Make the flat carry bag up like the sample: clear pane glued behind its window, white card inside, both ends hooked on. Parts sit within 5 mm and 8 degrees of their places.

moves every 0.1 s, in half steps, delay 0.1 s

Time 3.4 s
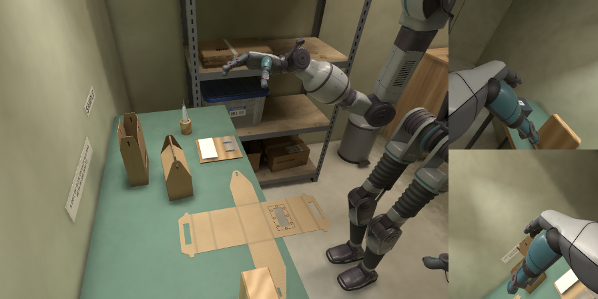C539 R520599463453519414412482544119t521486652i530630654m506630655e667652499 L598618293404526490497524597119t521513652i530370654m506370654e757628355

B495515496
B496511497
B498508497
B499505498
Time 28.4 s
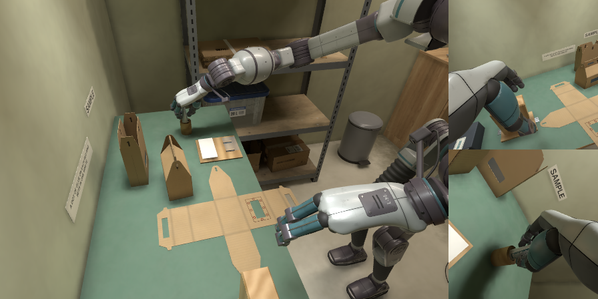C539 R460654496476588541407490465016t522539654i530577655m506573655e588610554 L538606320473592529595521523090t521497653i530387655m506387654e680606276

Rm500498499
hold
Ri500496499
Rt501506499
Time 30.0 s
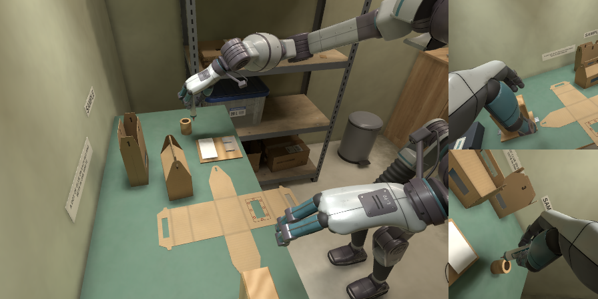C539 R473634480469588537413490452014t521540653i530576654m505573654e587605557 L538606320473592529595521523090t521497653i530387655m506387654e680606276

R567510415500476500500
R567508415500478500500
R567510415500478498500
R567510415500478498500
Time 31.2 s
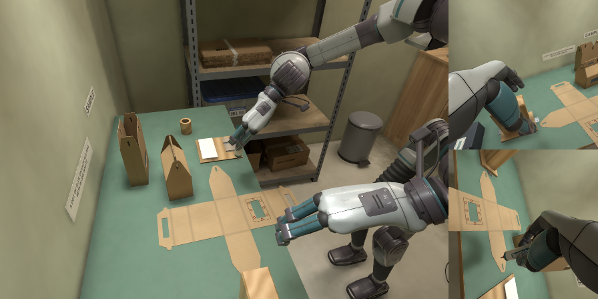C539 R516639424455588518447490416014t521540653i530576654m505573654e585616544 L538606320473592529595521523090t521497653i530387655m506387654e680606276

R524528406498490500500
R517534413
R520536426
R523526450
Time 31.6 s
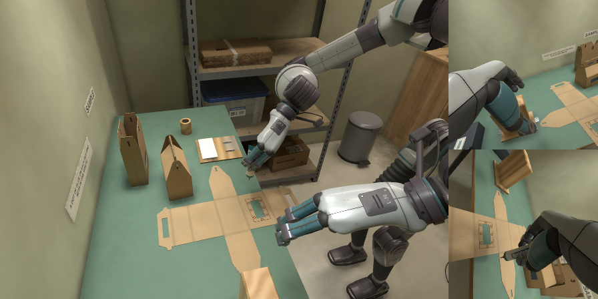C539 R524645404454588513455490411014t521540653i530576654m505573654e582623530 L538606320473592529595521523090t521497653i530387655m506387654e680606276

R525516474500498500500
R515506492
hold
hold
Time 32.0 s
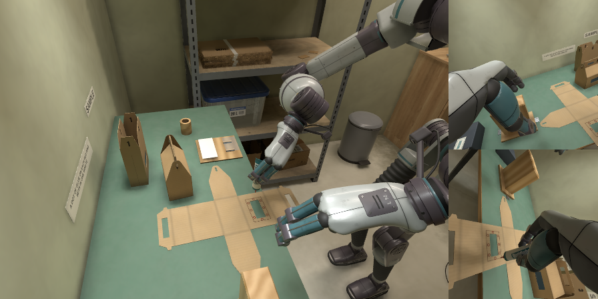C539 R528649397454588513455490411014t521540653i530576654m505573654e583628523 L538606320473592529595521523090t521497653i530387655m506387654e680606276

hold
R494518497
R490534497
R494536497
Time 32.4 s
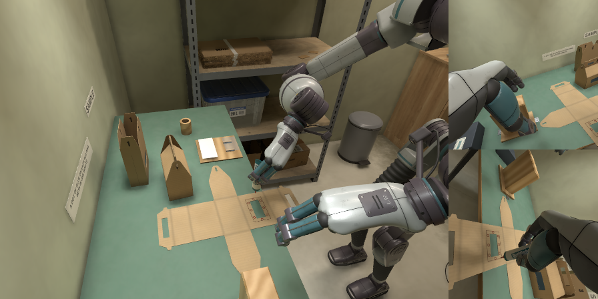C539 R527652397454588513455490411014t521540653i530576654m505573654e584629523 L538606320473592529595521523090t521497653i530387655m506387654e680606276

R498522500
R500512500
R500502500
R500492500e494492501
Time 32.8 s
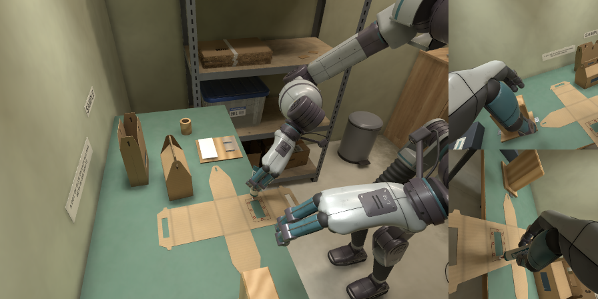C539 R526656396454588513455490411014t521540653i530576654m505573654e585630523 L538606320473592529595521523090t521497653i530387655m506387654e680606276

R504484498e492490499
R523488494e498500496
R541498488
R531508491
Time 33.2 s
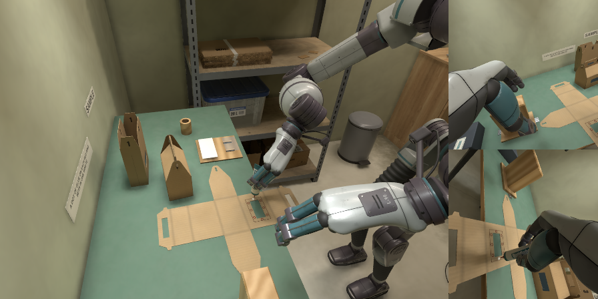C539 R528654396454588513456490411014t521540653i530576654m505573654e584629523 L538606320473592529595521523090t521497653i530387655m506387654e680606276

R511512495
R500512500
R500504500
R500490500
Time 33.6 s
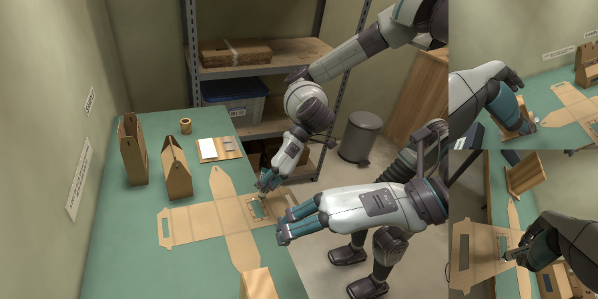C539 R533656395454588513455490411014t521540653i530576654m505572654e586631522 L538606320473592529595521523090t521497653i530387655m506387654e680606276

R503482494
R507486473
R511498451
R508510461
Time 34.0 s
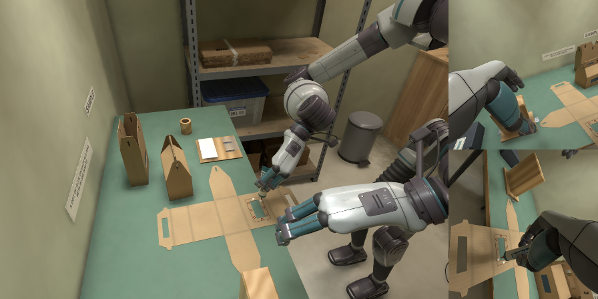C539 R533653393454588513456490411014t521540653i530576654m505572654e585631520 L538606320473592529595521523090t521497653i530387655m506387654e680606276

R504516484
hold
hold
R500490500
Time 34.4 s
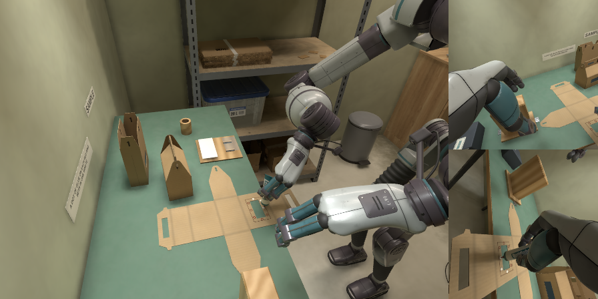C539 R534656387454588513455490411014t521540653i530576654m505572654e585633515 L538606320473592529595521523090t521497653i530387655m506387654e680606276

R501484494
R505488470e487498470
R511498451e489504451
R510510461e498508462
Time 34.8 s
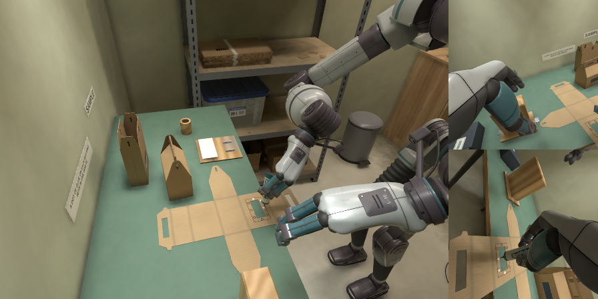C539 R535654385454588513455490411014t521540653i530576654m505572654e584633512 L538606320473592529595521523090t521497653i530387655m506387654e680606276

R504512484e503506486
R502512500e504504500
R502502502
R500492502
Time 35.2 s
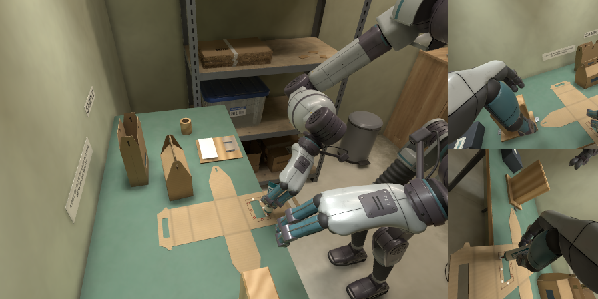C539 R536656380454588513455490411014t521540653i530576654m505572654e584634507 L538606320473592529595521523090t521497653i530387655m506387654e680606276

R500484500
R500488500m501499500
hold
hold
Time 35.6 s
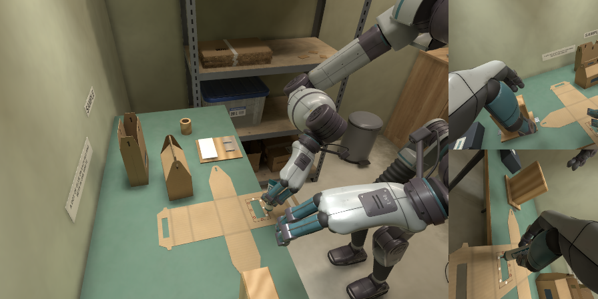C539 R536654380454588513456490411014t521540653i530576654m506573654e583634507 L538606320473592529595521523090t521497653i530387655m506387654e680606276

hold
R482498484
R469500471
R474506475
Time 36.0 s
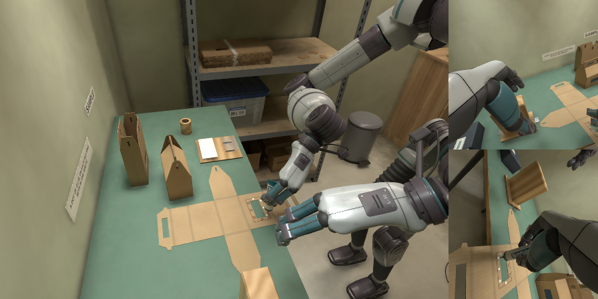C539 R535654379454588513455490411014t521540653i530576654m506573655e583633506 L538606320473592529595521523090t521497653i530387655m506387654e680606276

R491514491
R500510500
hold
R500490500
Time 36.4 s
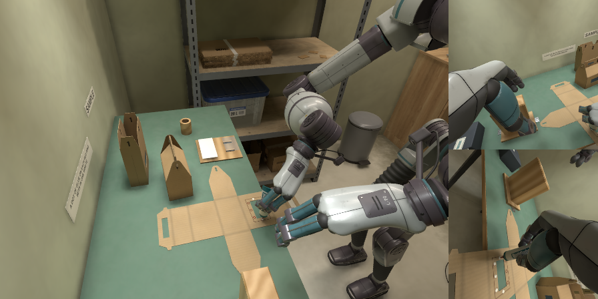C539 R531656376454588513455490411014t521540653i530576654m506573655e582633503 L538606320473592529595521523090t521497653i530387655m506387654e680606276

R496484500
R477488506
R461498512
R469508511
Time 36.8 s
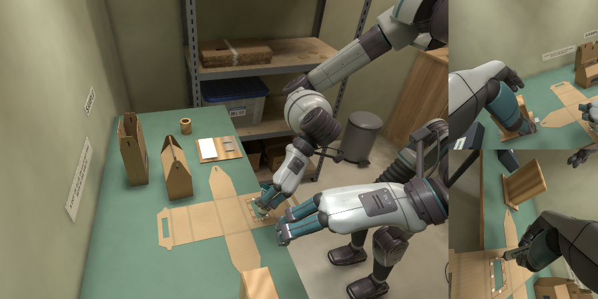C539 R530653376454588513456490411014t521540653i530576654m506573655e581632503 L538606320473592529595521523090t521497653i530387655m506387654e680606276

R489514505e499496506
R500512500
hold
R500492500
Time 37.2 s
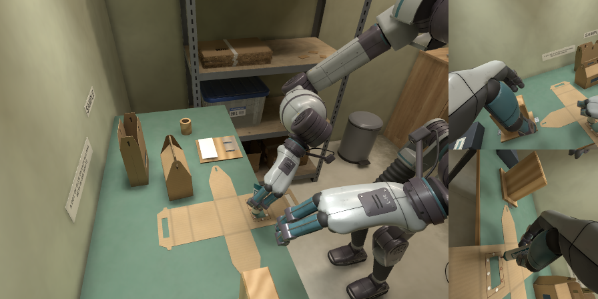C539 R525655378454588513456490411014t521540653i530576654m506573655e580631505 L538606320473592529595521523090t521497653i530387655m506387654e680606276

R499484506
R493486529
R489498549
R492508537
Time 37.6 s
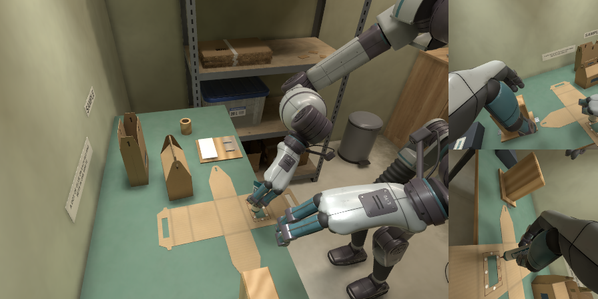C539 R525653380454588513455490411014t521540653i530576654m506573655e580630507 L538606320473592529595521523090t521497653i530387655m506387654e680606276

R496514516
R500512502
R500504498
R500492498
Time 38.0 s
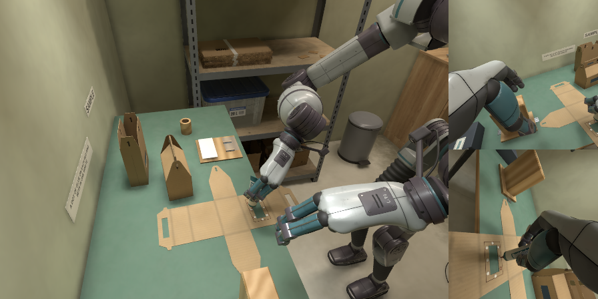C539 R524656385454588513456490411014t521540653i530576654m506573655e582631512 L538606320473592529595521523090t521497653i530387655m506387654e680606276

R500484504
R493486529
R489496551e503486549
R492508539e504492539
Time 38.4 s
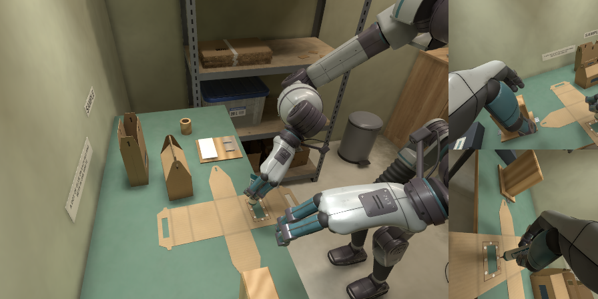C539 R523653387454588513456490411014t521540653i530576654m506573655e581630514 L538606320473592529595521523090t521497653i530387655m506387654e680606276

R497516514e504500515
R500514500
R500502498
R500490500
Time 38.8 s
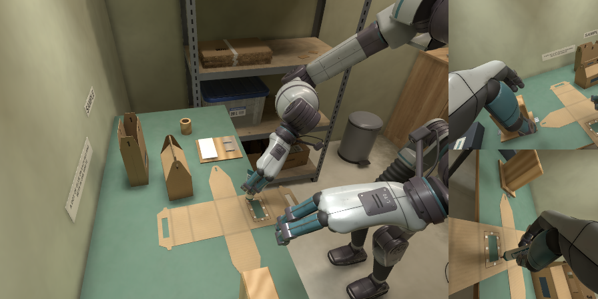C539 R522656392454588513456490411014t521540653i530576654m506573655e582629519 L538606320473592529595521523090t521497653i530387655m506387654e680606276

R500482500
hold
R500496500
R500500500
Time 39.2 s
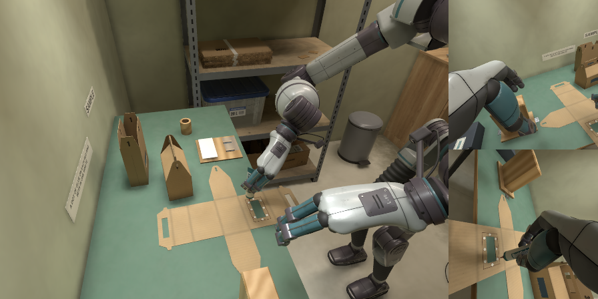C539 R522653392454588513456490411014t521540653i530576654m506573655e581628518 L538606320473592529595521523090t521497653i530387655m506387654e680606276

hold
R498498502
R485482510
R467468525500502500500
R453464547500508500500
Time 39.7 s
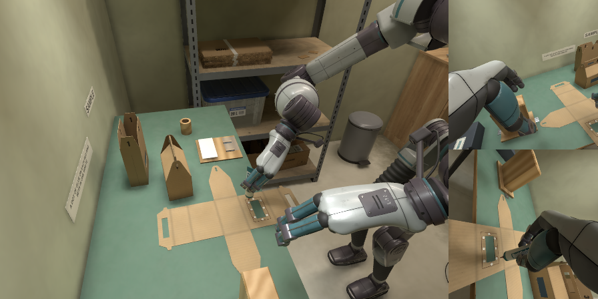C539 R521652393454588513455490411014t521540653i530576654m506573655e581627519 L538606320473592529595521523090t521497653i530387655m506387654e680606276

R447470567498514500500
R447478581498516500500
R449482585500518500500e505476549
R449484587500520500500e505476547
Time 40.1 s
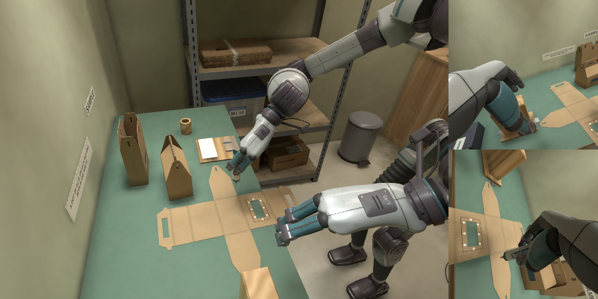C539 R510646406455588516448489415014t521540653i530576654m506573655e580623527 L538606320473592529595521523090t521497653i530387655m506387654e680606276

R447484585500522500500e508480543
R449490585500522500500e508484541
R449486585498520500500
R451486585500520500500
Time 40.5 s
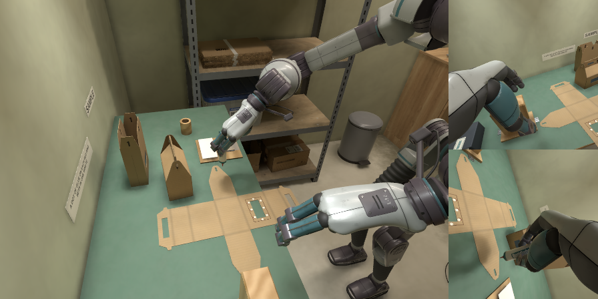C539 R499642425459588523436489424014t521540653i530576654m506573655e582618536 L538606320472592529595521523090t521497653i530387655m506387654e680606276

R449482585500522500500
R449486587500522500500
R449486585500520500500e507478533
R447486587500520502500e505476531
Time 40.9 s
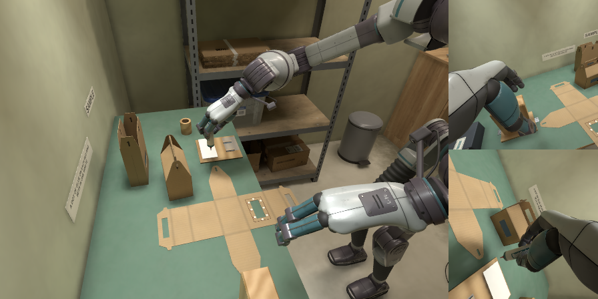C539 R488640444463589528425489435014t521540653i530576654m506573655e584615544 L538606320473592529595521523090t521497653i530387655m506387654e680606276

R447484585500520502500e503478526
R449488587500520500500t502508498m500497499
R449484585498520500500
R449484585500522500500
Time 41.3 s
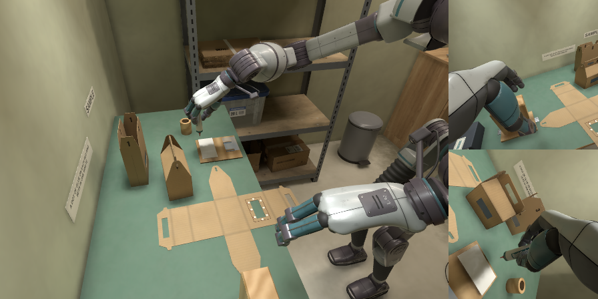C539 R477637463467589533416489447014t521540653i530576654m506573655e584610549 L538606320473592529595521523090t521497653i530387655m506387654e680606276

R449484585500520500500
R451488583500518500500
R453494583500518502500e501482514
R466510573500512502500e506486519
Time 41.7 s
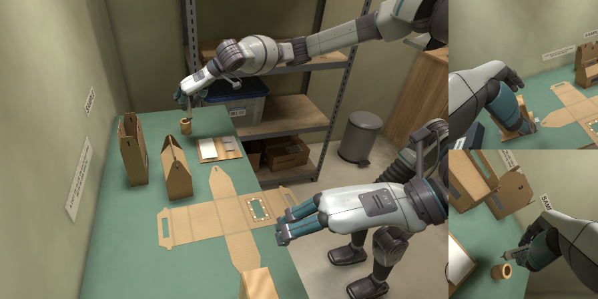C539 R466634482473589536409489460014t522540653i530576654m506572655e584607552 L538606320473592529595521523090t521497653i530387655m506387654e680606276

R478522560500506502500
R489528543
R493520531
hold
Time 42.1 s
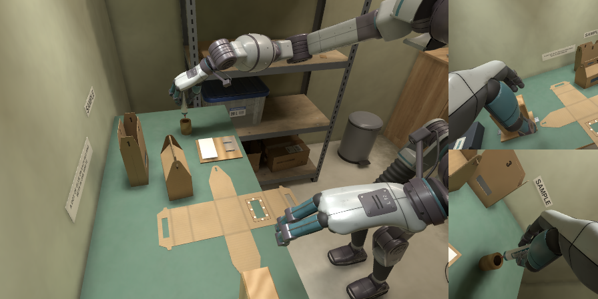C539 R461638495475589538407488466014t522540653i530576654m506572655e586605556 L538606320473592529595521523090t521497653i530387655m506387654e680606276

R500502502
hold
R500500500
R500502500
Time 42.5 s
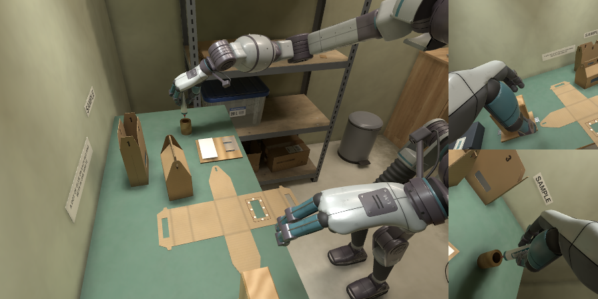C539 R460639497475589538407488466014t522540653i530576654m506572655e587605557 L538606320473592529595521523090t521497653i530387655m506387654e680606276

R500510500500500498500
R498520498
R498530498
R498534498500498498500
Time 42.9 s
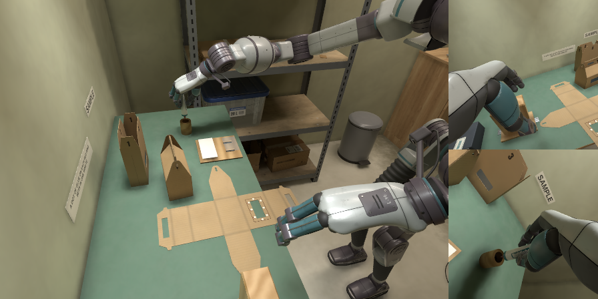C539 R460642497475589538407489466014t522540653i530576654m506572655e587606556 L538606320473592529595521523090t521497653i530387655m506387654e680606276

R500534500
R500532500
R500534500
R500532500
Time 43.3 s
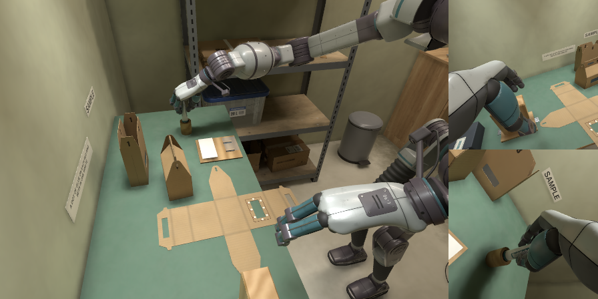C539 R460649496476589538407490465014t522540653i530576654m506572655e588609555 L538606320473592529595521523090t521497653i530387655m506387654e680606276

R500526500
R500518500
R500508500
hold
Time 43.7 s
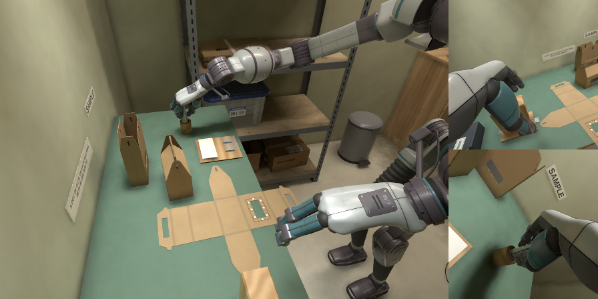C539 R460654497476589538407489465014t522540653i530576654m506572655e589611554 L538606320473592529595521523090t521497653i530387655m506387654e680606276

hold
R500502500
Rt500506498i500496499m500499499
Rt500502500i500499500m500499500
R500502500500502502500t500499500i500501500m500501500
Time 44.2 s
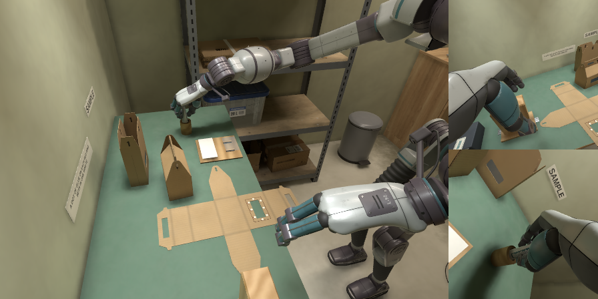C539 R460654496476589538407489465014t522540653i530576654m506572654e589611554 L538606320473592529595521523090t521497653i530387655m506387654e680606276

hold
R500502500t500499500i500501500m500501500
Ri500501500m500502500
Rt501497500i500503500m500503500
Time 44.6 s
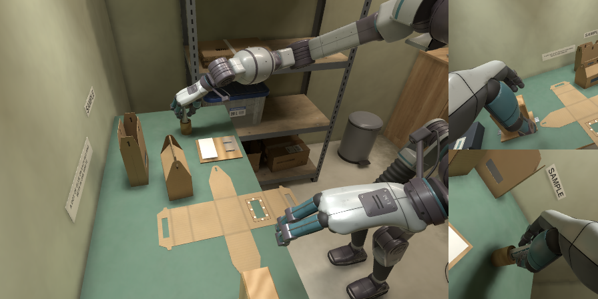C539 R460654496475589538407489466017t521538653i530577655m506574655e589611554 L538606320473592529595521523090t521497653i530387655m506387654e680606276

Rt500493500i500507500m500508500
Rt500490500i500510500m500512500
Rt500491500i500510500m500512500
Rt500495500i500506500m500508500
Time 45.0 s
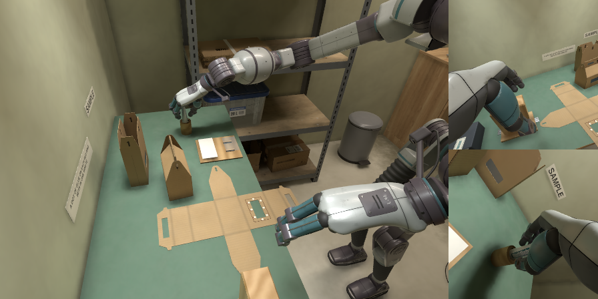C539 R460654496475589538407489466034t521530653i530586655m506583655e589611554 L538606320473592529595521523090t521497653i530387655m506387654e680606276

Ri500502500
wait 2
Rt500499500m500501500
Rt500498500i500502500m500502500
hold
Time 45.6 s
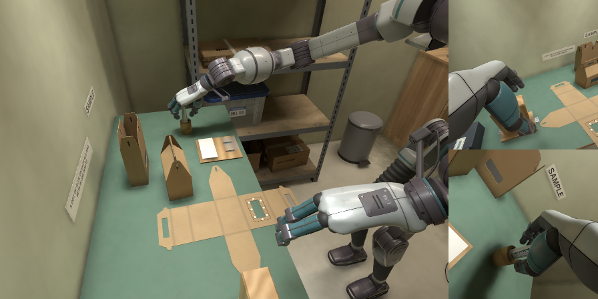C539 R460654496475589538407489466042t521527653i530589655m506589655e589611554 L538606320473592529595521523090t521497653i530387655m506387654e680606276

hold
R500498500m500501500
R505486494t500499500
R507472489i500501500m500501500
R512456481t500498500m500501500e490482503
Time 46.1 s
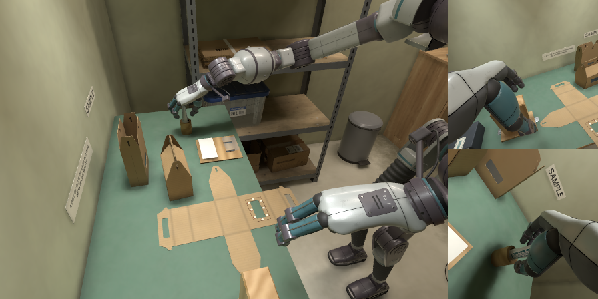C539 R460653496475589538407489466046t521525653i530591655m506591655e589611554 L538606320473592529595521523090t521497653i530387655m506387654e680606276

R516448478
R523442476498502498500t500497500i500502500m500502500
R533448477492506495500t500499500i500501500m500501500
R546452485485510494500t500496500i500504500m500504500
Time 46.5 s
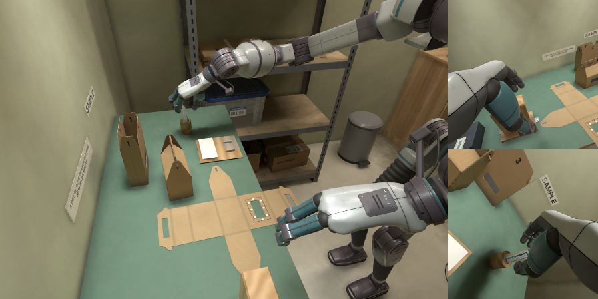C539 R464643492476590537406489466049t521523653i530592655m506592655e588608555 L538606320473592529595521523090t521497653i530387655m506387654e680606276

R555466492479514492500t500499500i500501500m500501500
R549478495479512492500t500496500i500504500m500504500
R537488496485510494500t500497500m500503500
R518494500492506497500
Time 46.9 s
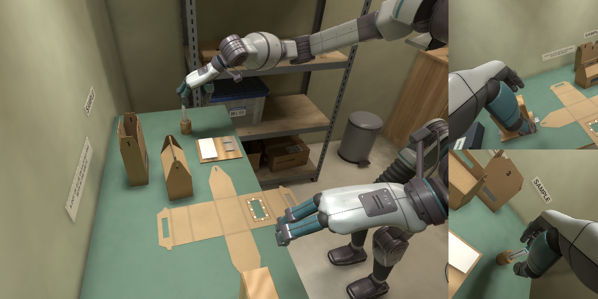C539 R474635488482595527404489476054t521521653i530595655m506595655e591607559 L538606320473592529595521523090t521497653i530387655m506387654e680606276

hold
hold
R500502500
hold
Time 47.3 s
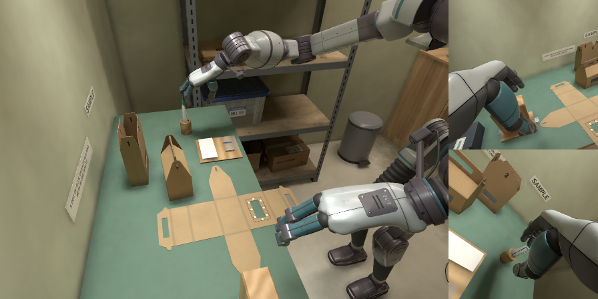C539 R477634488484596524403489479059t521518653i530598655m506598655e592608560 L538606320473592529595521523090t521497653i530387655m506387654e680606276

hold
Rt500498500i499502500m500499499
Rt500492501i497510502m500487494
Rt500481501i495521501m501468476
Rt501477500i493523499m502461454
